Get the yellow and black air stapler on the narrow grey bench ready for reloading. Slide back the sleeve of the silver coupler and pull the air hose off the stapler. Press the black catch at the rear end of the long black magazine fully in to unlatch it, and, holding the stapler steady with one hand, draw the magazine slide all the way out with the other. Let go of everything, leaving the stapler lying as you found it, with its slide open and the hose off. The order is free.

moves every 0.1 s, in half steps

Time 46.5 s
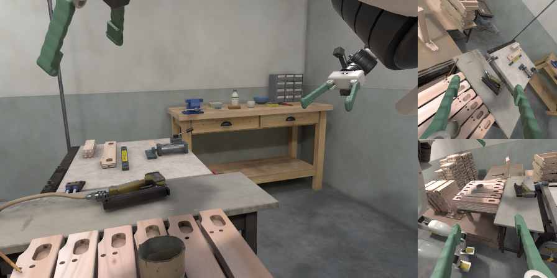C512 R581525465432546443436502577124e699499474 L445491377454564561550462578124e480443257

R500500500500500500460 L500500500500500500460
R494502500496504499460 L499506507499504501460
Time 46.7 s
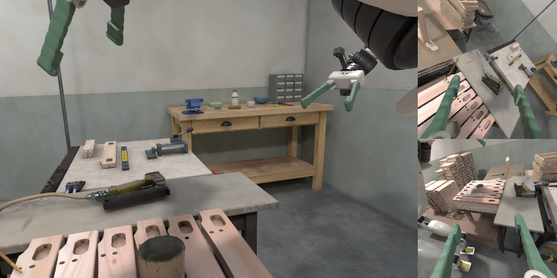C512 R581525465432546443436502577124e699499474 L445491377454564561550462578124e480443257

R484506498490510496460 L497516517496512501460
R466512497482520490460 L493534535489524503460
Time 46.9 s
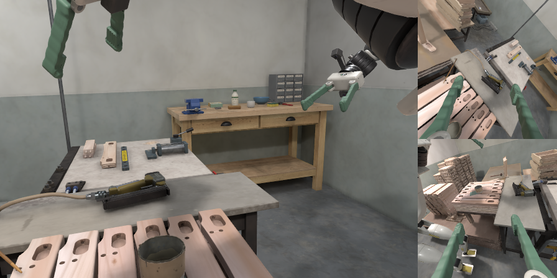C512 R579526465431545444440507580102e699500474 L445493380457566562555465576104e478445258

R446518497472532486460 L490552558482538507460
R443520497469534486467 L487556564482540507460
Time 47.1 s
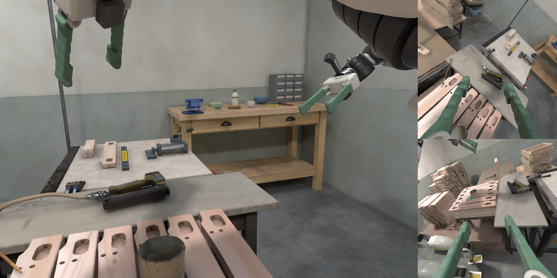C512 R572528464426543448452520585074e698505473 L444499386465569563567472569075e472447263

R456516498475528489500 L488548554486534506468
R467512498479522493500 L493536544489530506500e459528544
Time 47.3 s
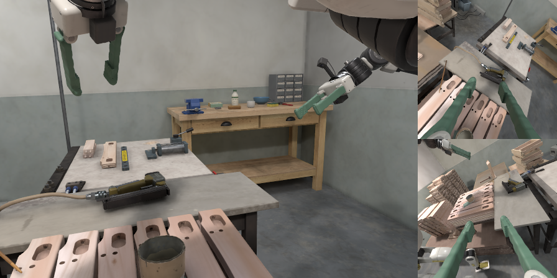C512 R568530464423542451461530587062e696509473 L442504392471572563575477562050e467450268

R469510497479520493500 L497534540489528506500e460528545
R466510497480520491500 L494536540489528506500e467518546
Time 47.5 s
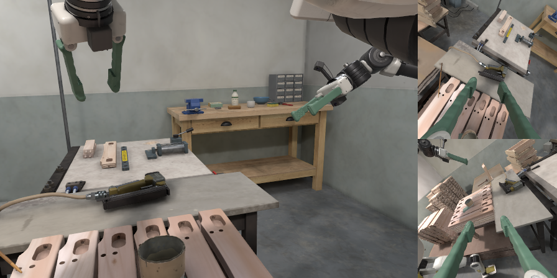C512 R564531464421541454468538587062e695512472 L442508396476575562582481554050e462453273

R466514500482520493500 L491538542490528504500e471516545
R467512498480520494500 L491538542491530503500e477508542
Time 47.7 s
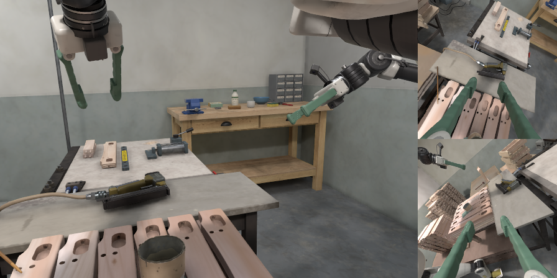C512 R561533464419540457476545586062e693514472 L441512401482577562588484545050e459454278

R469512497479520493500 L493536541493530504500e484492541
R469510497479520493500 L493534541493528504500e488478545
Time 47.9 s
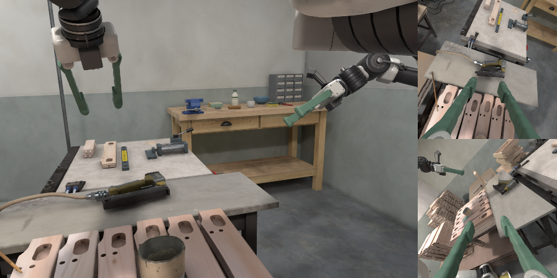C512 R557534463417539460484552584062e692517471 L440516405488578561592487536050e457453283

R466512497480520494500 L493536541493530504500e491472551
R465514498477522494500 L493540547494534506500
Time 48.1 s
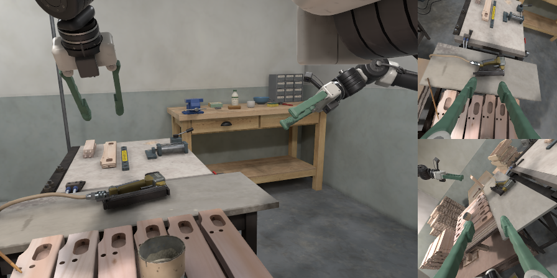C512 R553535463415538463491559580062e690520470 L439520410494580559596489525050e456450289

R460514500475522494500 L491542551496536504500
R460514497472522494500 L490544549496536504500
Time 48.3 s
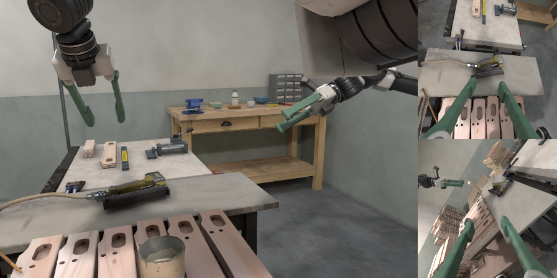C512 R549537463413536466499567574062e688523469 L438525415501582558599491512050e455446296

R459514498472524494500 L488546551497538503500
R458516497470526496500 L490548555499540504500
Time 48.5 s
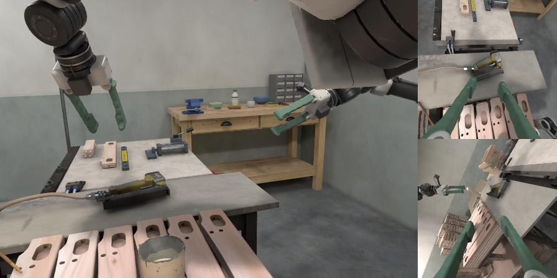C512 R545538462411535471507575566062e685527468 L437530421508582556600492497050e454444305

R453518495469526497500 L490550558500542506500
R452520497468526496500 L488552559501544504500
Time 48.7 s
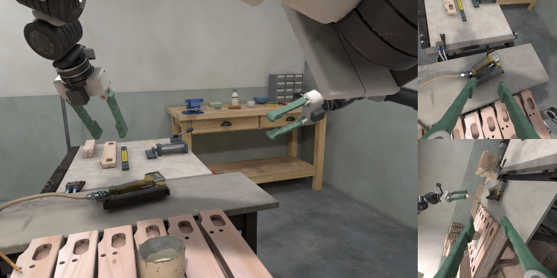C512 R539540462409533475514582555062e682531466 L436536427515583554598494481050e454444316

R451516498466526497500 L487554561503544503500
R451516498465526498500 L487554561504546501500
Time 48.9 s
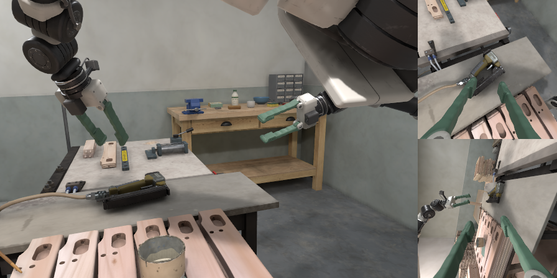C512 R534542462407531480520588542062e678535464 L435542434524583551593495464050e453446327

R452518497463526500500 L488552562507546501500
R452522497467524501500 L490552558507542501500
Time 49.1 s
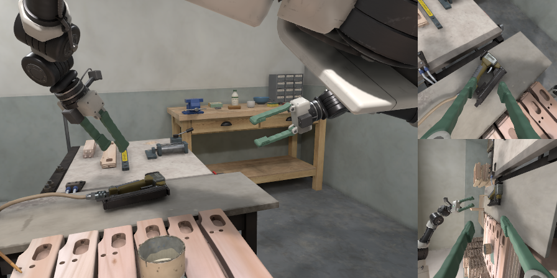C512 R529544461405528484524593528062e674540461 L434547441533582547585496448050e453451340

R452526497473520501500 L494552551507536501500
R452526497476518501500 L494552548507534501500
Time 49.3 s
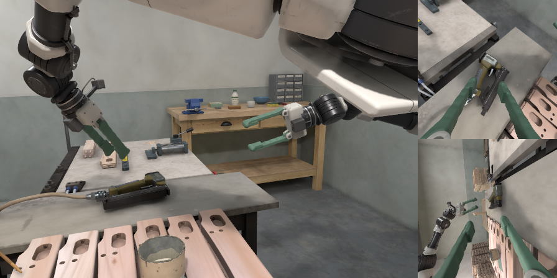C512 R523547461404527488525595517062e670544458 L433553446539581544578497437050e454459350

R451530495477516500500 L495554547506532500500
R443540497482514498500 L501566544504526501500
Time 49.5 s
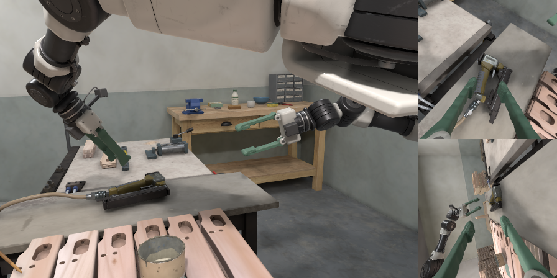C512 R518550461404526491526596507062e666547455 L433559451544580540569498428050e455468360

R439550495486510500500 L505578540504520501500
R448544495493506501500 L508568528503512500500
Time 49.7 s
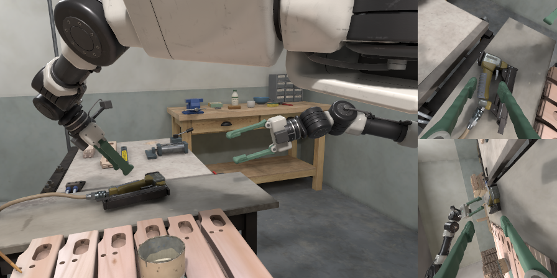C512 R511556460404526493526597502062e660550452 L434568455547580538564499423050e458480367

R466532497 L508550517
R484516498 L504522507
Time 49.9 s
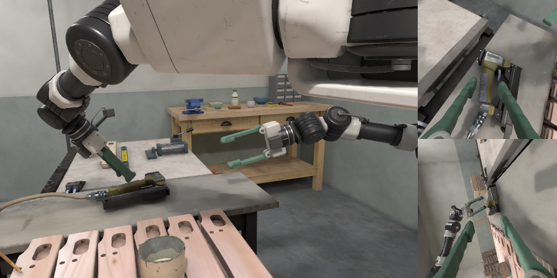C512 R508559460404526494526597502062e656551450 L435572456547580537563499423050e460487371

L503506500
L500498500
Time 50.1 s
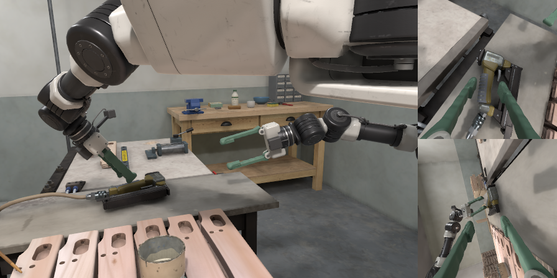C512 R508559460404526494525597502062e656551450 L435572456547580538564500423050e460487371

hold
hold
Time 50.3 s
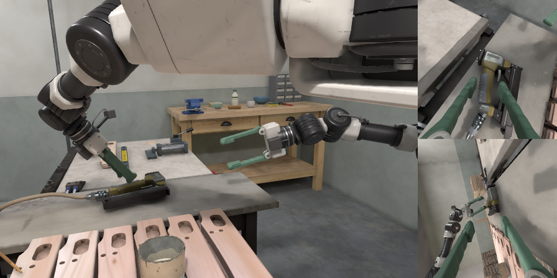C512 R508559460404526494526597502062e656551450 L435573456547580538564500423050e460487370

hold
L501510501506500506500
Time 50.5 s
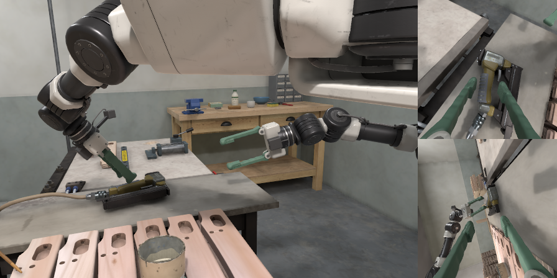C512 R508559460404526494526597502062e656551450 L435573457546580539564500423050e460487370

L503522503513500510500
L507534504513500510500
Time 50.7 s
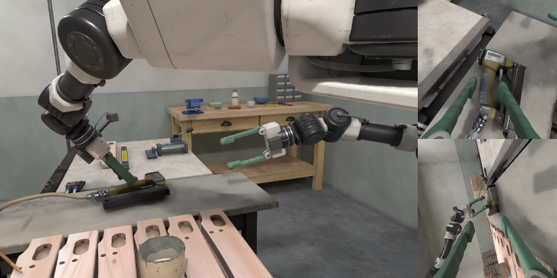C512 R508559460404526494526597502062e656551450 L435576457543580542564507423050e458485368

L508542509508500506500
L510542510
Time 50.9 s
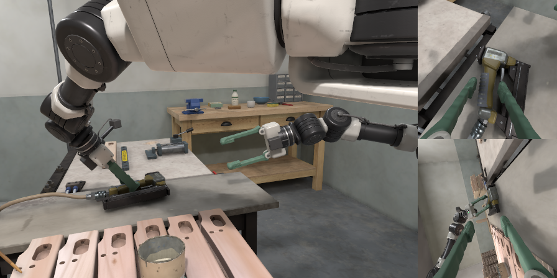C512 R508559460404526494526597502062e656551450 L436581458542579544563510423050e458486367

L508534509501500501500
L503518506
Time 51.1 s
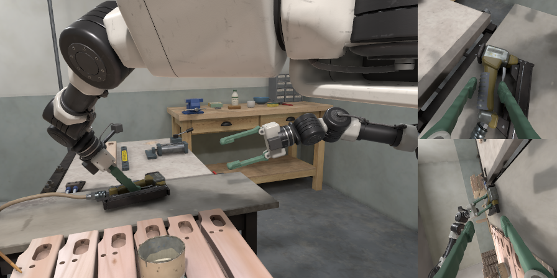C512 R508559460404526494526597502062e656551450 L437583458542579545563510423050e459489368

L503510503500498500460
L503508503500498500460
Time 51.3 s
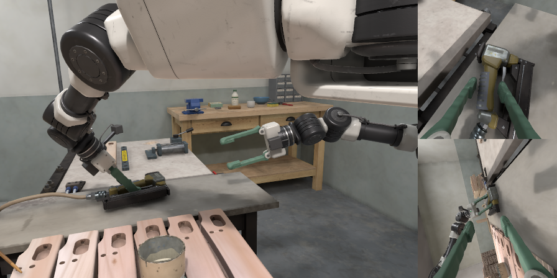C512 R508559460404526494526597502062e656551450 L437583458542579545563510423050e459490368

L503506503501500501460
hold
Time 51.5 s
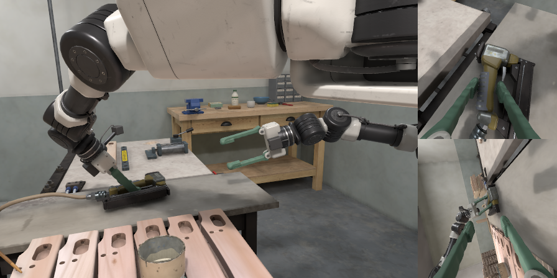C512 R508559460404526494526597502062e656551450 L437584458542579545563510423041e459490368

L503500503500498500460
L501500504500498500490
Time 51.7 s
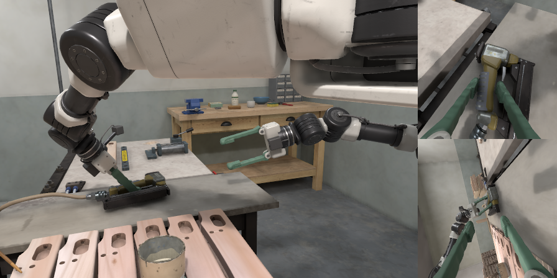C512 R508559460404526494526597502062e656551450 L437584458541579545563510423040e459489368

L500500503500498500490
L500500503500500500490
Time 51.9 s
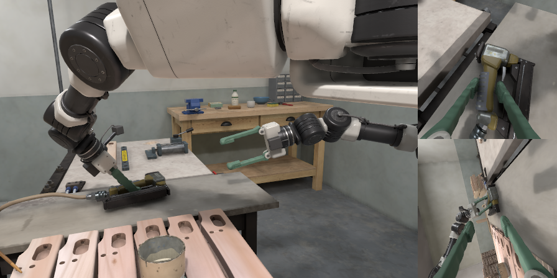C512 R508559460404526494526597502062e656551450 L437584458541579545563510423040e459489368

R503500497500498500500 L500496503
R507502490500494500500 L500488503
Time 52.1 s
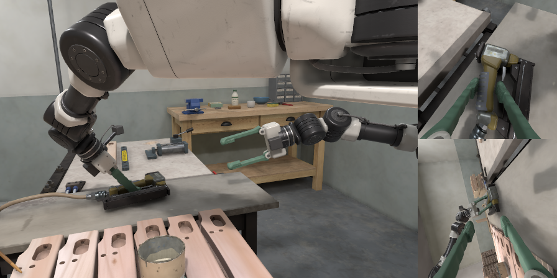C512 R508559459404526493526597502062e656551450 L437584458541579545563510423040e459489368

R511502486500492500500 L500470503
R514500486500490500500 L500446503
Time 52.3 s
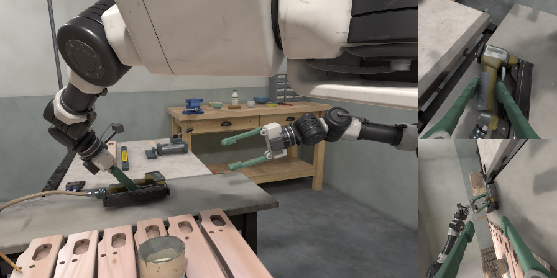C512 R509560458404526490526597503062e657551450 L437581459541580545563510423040e458487368

R513498487500492500500 L506430500
L517422494500498497500
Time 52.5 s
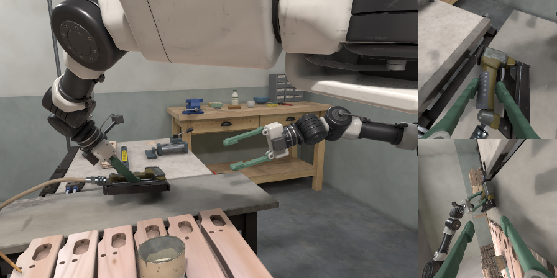C512 R510559457404526487526597504062e658551451 L438574459541580545564511424039e458481366

L535436490501498493500
L554458486502498487500
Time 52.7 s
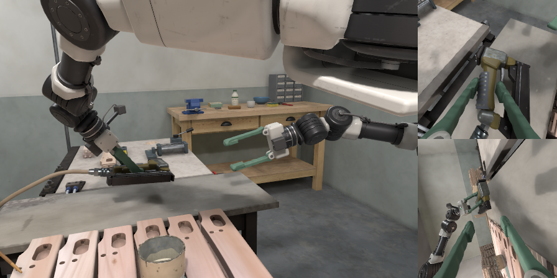C512 R510559457404526487526597504062e658550451 L442569457542578546565509424039e456474363

Re500500500 L569480482500498486500e485476465
L572488485500498486500
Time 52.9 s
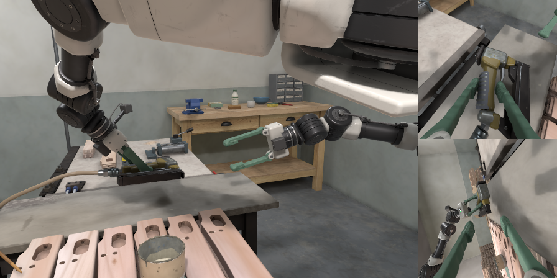C512 R510560457404526487526597503062e658550451 L450568456545576546566506425039e455471359

L574492484502498484500
L574496481502498484500
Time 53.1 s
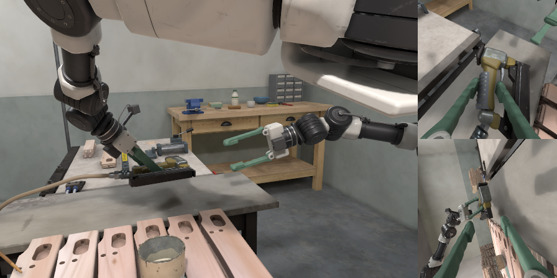C512 R510560457404526487526597503062e658550451 L457568454549573547567503426039e453470356

L574496481502498484500
L575496482502496484500
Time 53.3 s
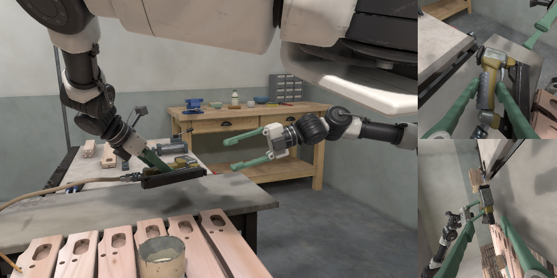C512 R510560457404526487526597503062e658550451 L465569453552570548568500427039e452469353

L571498484500496486500
L565496483502498487500
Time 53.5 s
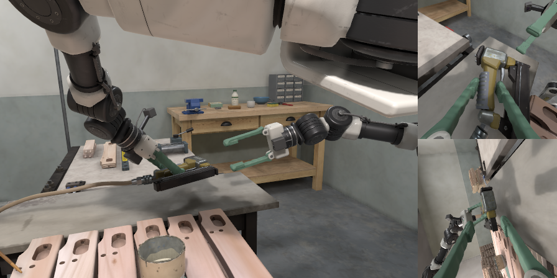C512 R510559457404526487526597504062e658550451 L473569451554568549569498428039e451469350

L550494488500500489500
L533494490500500492500
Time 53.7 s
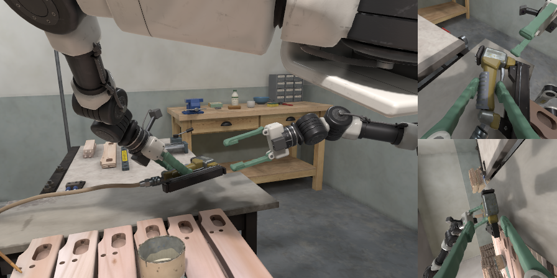C512 R510559457404526487526597504062e658550451 L478569450556566549569496428039e451470349

L520494494500498494500
hold
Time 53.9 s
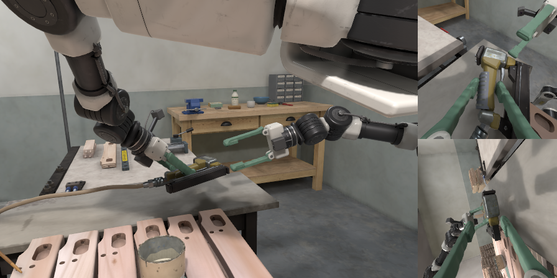C512 R510560457404526487526597503062e658550451 L479569450557566550569495428039e451470348

hold
L500494497
hold
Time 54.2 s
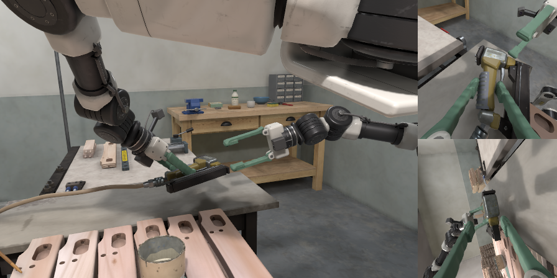C512 R510560457404526487526597503062e658550451 L479569449557566550569495428039e451470348

hold
hold
R504498499
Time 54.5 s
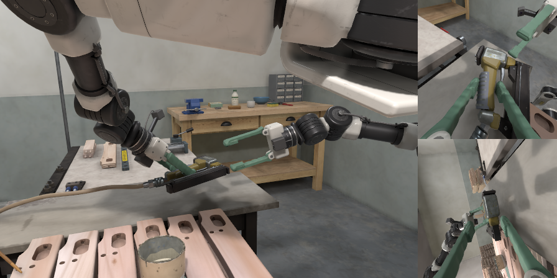C512 R510560457404526487526597503062e658550451 L479569449557566550569495428039e451470348

hold
hold
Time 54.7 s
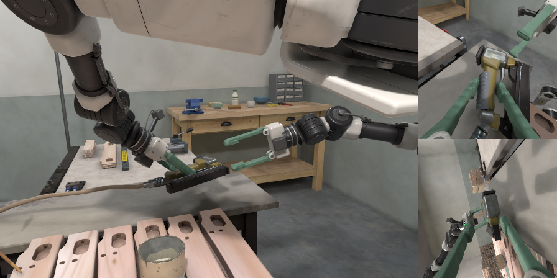C512 R511559457404526487526597504062e658550451 L479569449557566550569495428039e451470348

hold
R492506497499498504500
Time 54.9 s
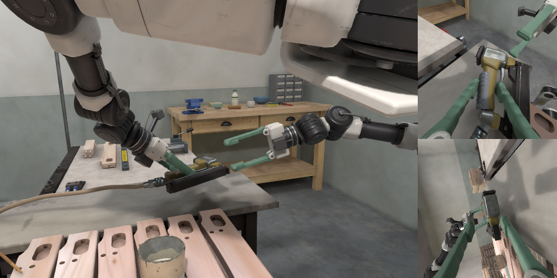C512 R510559457404525487525597503062e658550451 L479569449557566550569495428039e451470348

R482514498496498510500
R469526497493498518500
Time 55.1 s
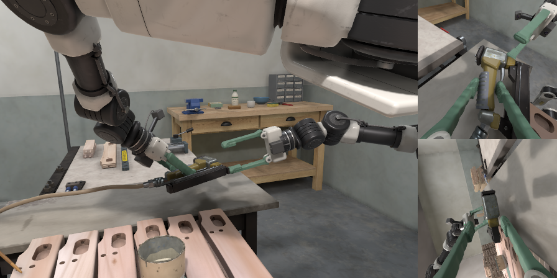C512 R508562457403521486521598502062e656552450 L479569449557566550569495428039e451470348

R458532497491498523500
R449526494494498517500
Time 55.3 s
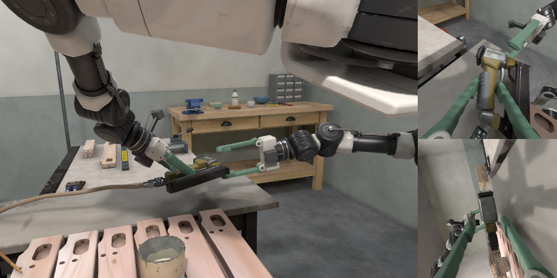C512 R502566456402512484513599498062e652554446 L479569449557566550569495428039e451470348

R445516493496500510500
R442508490
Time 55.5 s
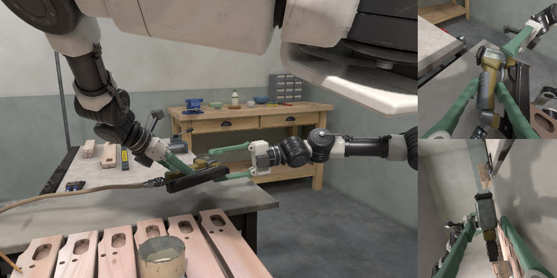C512 R496567456402509483510599497062e646554444 L479569449557566550569495428039e451470348

R445506490
R455502491
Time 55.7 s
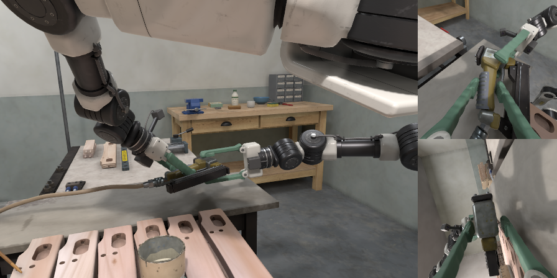C512 R490567455402509483510600497062e640552443 L479569449557566550569495428039e451470348

R468502493500500500460
R484502496500500500460
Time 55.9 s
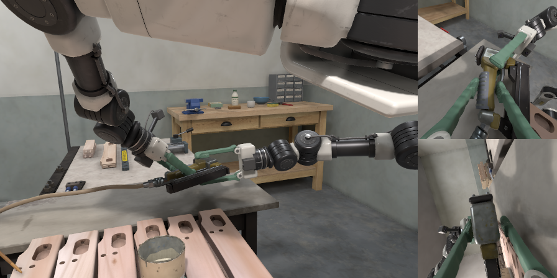C512 R487568454402509483509600497060e636551442 L479569449557566550569495428039e451470348

R496498499501500499460
R503498500501502499460
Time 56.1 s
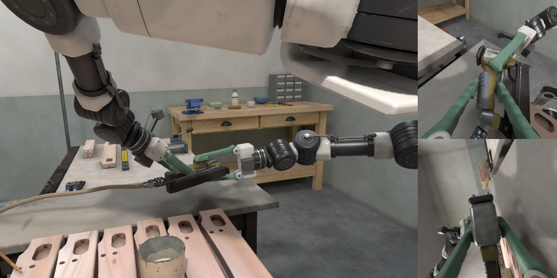C512 R487568454402510483510599498041e635550442 L479569449557566550569495428039e451470348

R503498500500502500460
R503498500500500500490
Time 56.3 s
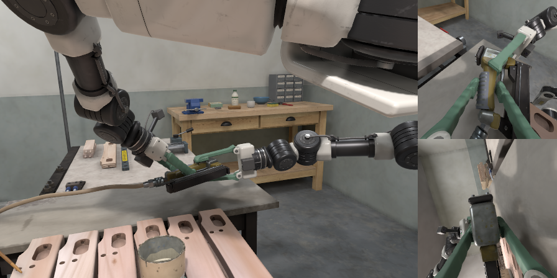C512 R487568454402509484510599497040e635551442 L479569449557566549569495428039e451470348

R501498501500500500490
R501498499500500500490
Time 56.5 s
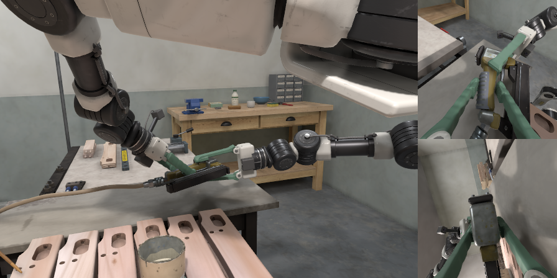C512 R487568454402510484510599497040e635550442 L479569449557566550569495428039e451470348

L501500499500500500512
hold
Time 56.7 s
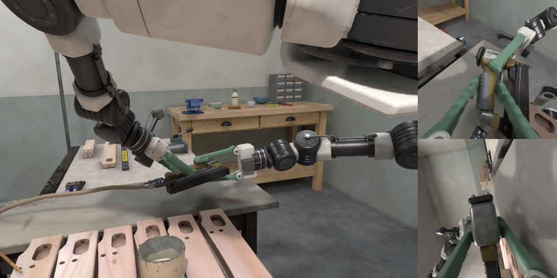C512 R487570454402511484512599498040e635550442 L479569450557565550569495428046e451470348

L501500499500498500500
hold
